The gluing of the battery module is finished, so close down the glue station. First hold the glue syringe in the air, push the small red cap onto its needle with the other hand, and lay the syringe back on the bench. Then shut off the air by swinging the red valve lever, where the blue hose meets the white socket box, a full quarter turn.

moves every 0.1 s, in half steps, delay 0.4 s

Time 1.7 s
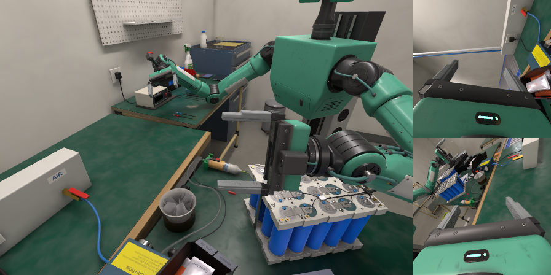C532 R453575467518532407406533493110e511611554 L506550319400492498493592462110e648588326

L517468573377494536500
L523488574381498534500e502446489
L527506569390502533500e506448491
L528520560397504530500e508458494
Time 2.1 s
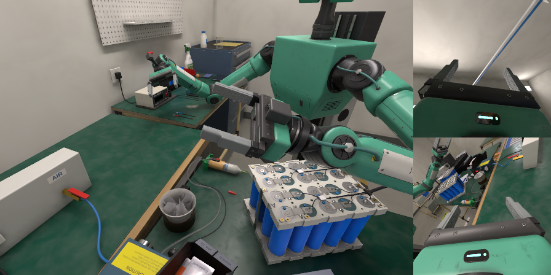C532 R453575467518532407406533493110e511611554 L503535331406468511484512402110e644577322

L529536550407506526500e509464496
L531544539416510522500e508470497
L530546528425512521500e506478498
L528546520435512517500e509480499
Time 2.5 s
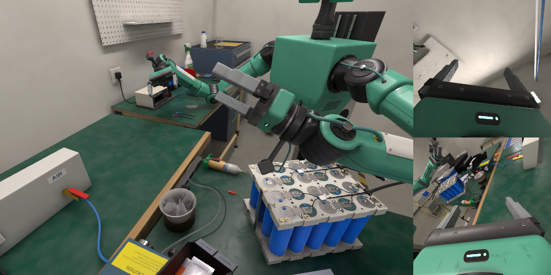C532 R453575467518532407406533493110e511611554 L507532347415467541495428431110e646567320

L526542514447510514500
L523536509458508509500
L518530505468508507500
L512518504479506504500
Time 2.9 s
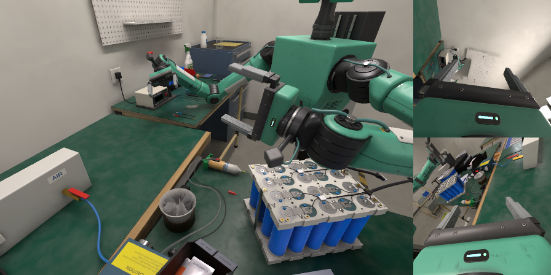C532 R453575467518532407406533493110e511611554 L513541355423486562509401490110e649559319

L507508503489502502500
hold
hold
hold
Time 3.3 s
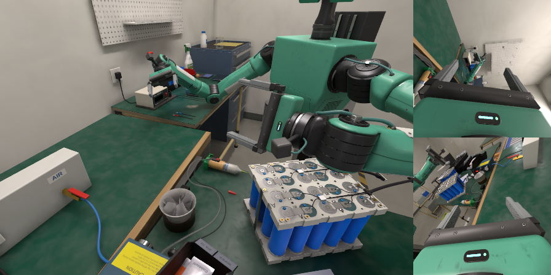C532 R453575467518532407406533493110e511611554 L518550357428502569518404522110e651557319

hold
hold
L503496505
hold
L502496503
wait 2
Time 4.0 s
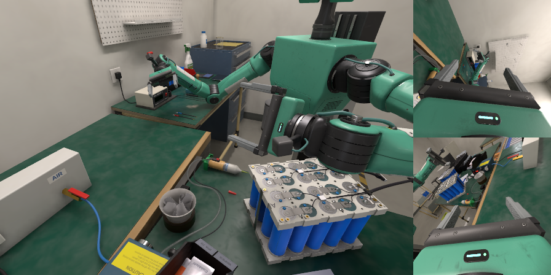C532 R453575467518532407406533493110e511611554 L518551357428505569519405526110e651557319

R489488495509490503494 L482508512489504495490e469498494
R477478484521480510489 L462520525478510488480e438502491
R478476459530474516500 L445534537466514482500e410504491
R492482438532468522494 L441546544457520478490e390500494
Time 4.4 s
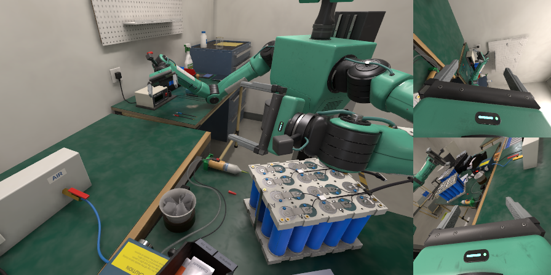C532 R453575467518532407406533493110e511611554 L519551357428505569519405526110e651557319

R519496425526468524500 L452546547452524479500e389492499
R544516422516472521494 L467546544451524480490
R564530426508474516500 L482548541449526481500
R568538433506472513495 L494548538452528482490
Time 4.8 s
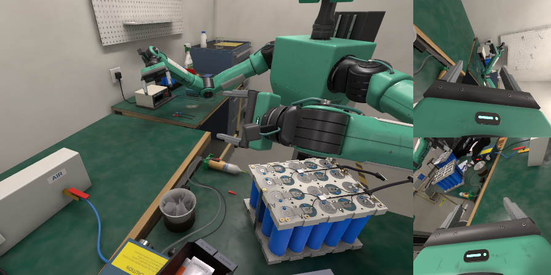C532 R449571460529549418405526482093e501599547 L509557363436526573513411543081e640557318

R569542437502472511500e503510462 L504548531453526483500
R572544438501470509494e503506469 L512550526451528484490
R574546441500468507500 L521552520450528483500
R573546444497468507495 L527552516451526480490
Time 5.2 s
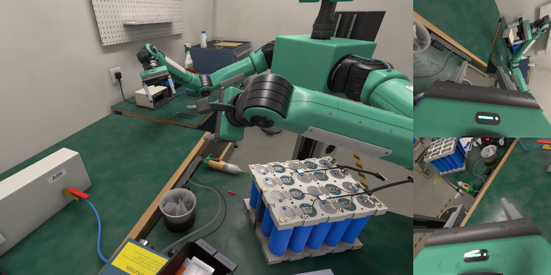C532 R459576443538562432408516464082e497591534 L503568372457560567512430571061e619554319

R573552447496466505500 L533556509451526480500
R572552450495462503494 L535560503452526479490e452478518
R572554452495458503500e513508451 L537562497453524476500
R573560454492456503500e508500454 L538566492453522473500
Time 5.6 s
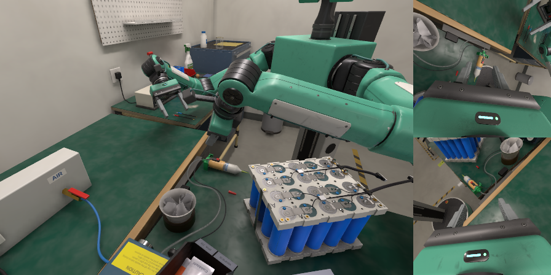C532 R475586429548566442418510443071e498594527 L506580377479586547522458588041e606550321

R566564458489456502500 L539574486459520474500
R560566465491458501500e514500450 L538576482467516479500
R548560471494472502500e509496467 L532568483479510487500
R530548480496488501500e507502486 L521552488
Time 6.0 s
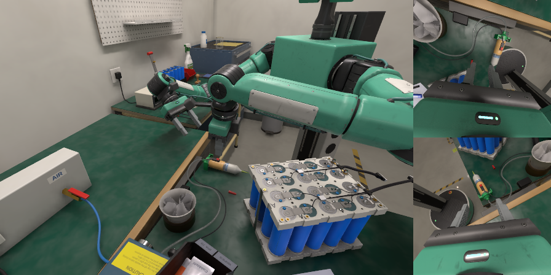C532 R491599417562566457439505421065e501597516 L513594377501599514535486593030e596545324

R514526493e504506492 L509526496
Re504504495 L503506501
hold
hold
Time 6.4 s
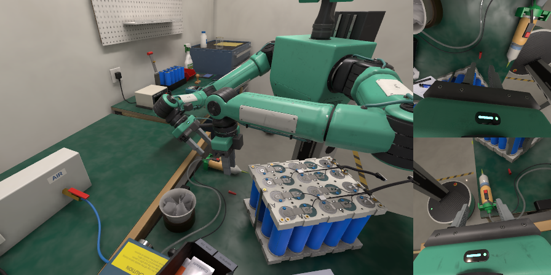C532 R502613409570564470461500408065e504597508 L520609373514599493543500590030e591547327

hold
hold
hold
R501496504
hold
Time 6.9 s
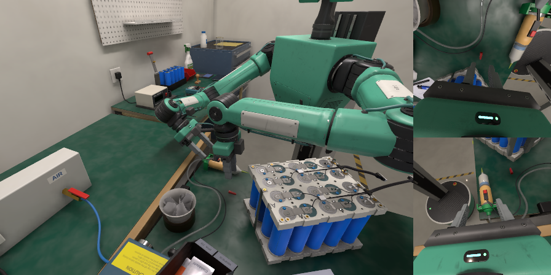C532 R503615408571564470461500408065e504599507 L521612372514599493543500590030e592549326

R502498503
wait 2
L506514498500498500494
L511532495500496500486
L515548490
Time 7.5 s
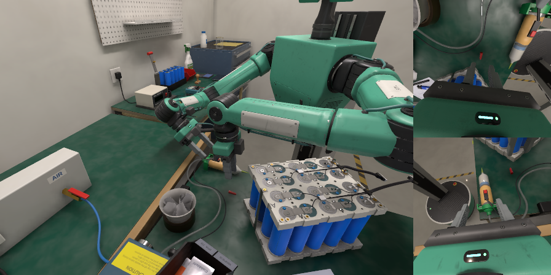C532 R503615408571564470461500408065e504599507 L521612372514599493543500590030e592549326

L515558490500498500500
L513558494500498500500
L509552499
L504536499
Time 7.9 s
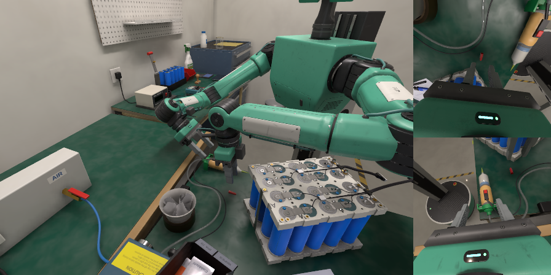C532 R503615408571564470461500408065e504599507 L522617371514599493542500591030e593550326

L501522502
L501508502
hold
hold
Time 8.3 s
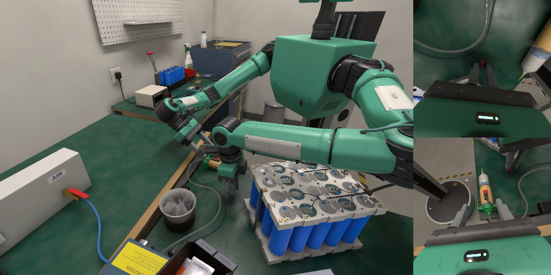C532 R503615408571564470461500408065e504599507 L525629369515599494541500591016e595556325

L502500503
L502498503
hold
L502498503500500500484
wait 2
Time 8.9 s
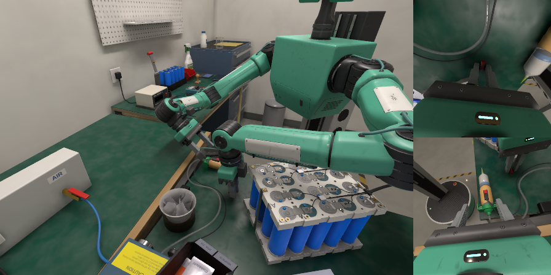C532 R503615408571564470461500408065e504599507 L524631369514599494541500591016e595557325

hold
L499494503
L498474504
L494450506498500501500
Re499498496 L494428509493502504500e492464503
L496414515487506509500
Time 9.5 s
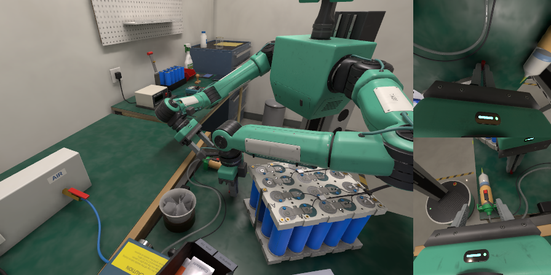C532 R503615408571564470461500408065e504599507 L525631369514599494541500591007e595557325

L503424519477510516500
L513442523468514521500
R509496496 L517458522465516523500
R518496488500500500504 L517466522465516523500
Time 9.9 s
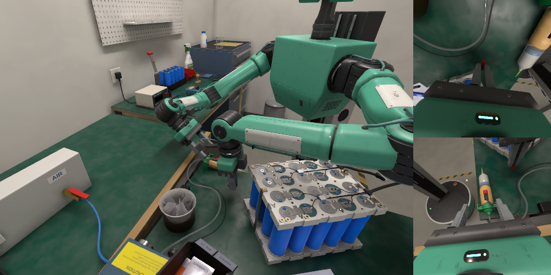C532 R503615408571564470461500408065e504599507 L523621370513599492541502591007e594553325

R526496481 L518470524465516523500
R528496477 L518470524467514522500
R527496479501500502500 L513474520472512519500
R522496486 L511480517478510514500
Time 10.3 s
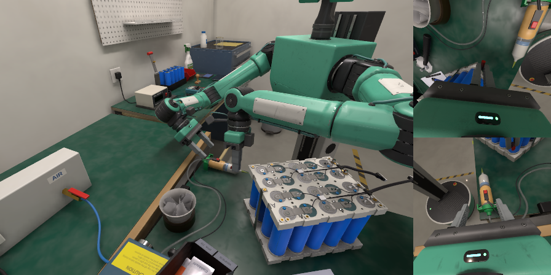C532 R504615408571564470461500408065e504599507 L525608374496595470548528583007e594545326

R512496492500500500500 L507488510488506508500
hold
hold
hold
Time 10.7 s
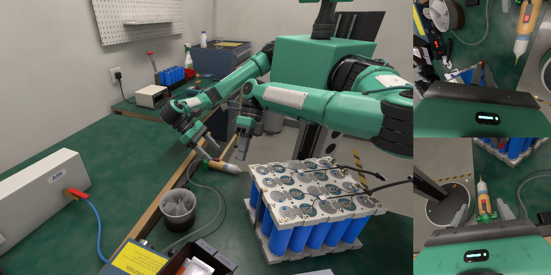C532 R509614403571565471461500408069e506599503 L529602379477583450549555568007e589542328

R510516501500498500492 L501498502499498498500
R518536498500498500484 L503498501
R519546497 L501498502499500498500
R519544497499500498497 L501498502
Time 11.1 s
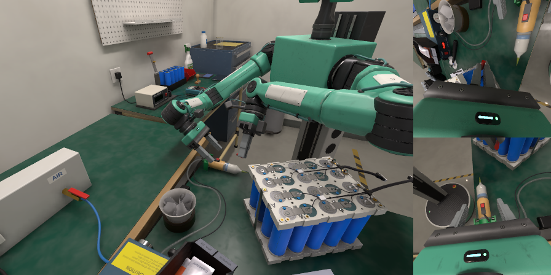C532 R511614402571565471461500408069e506599502 L529601380473580446549560564007e588541329

R515534497
R509522499498500501460
R503510501498500501460
R502506503500500500467
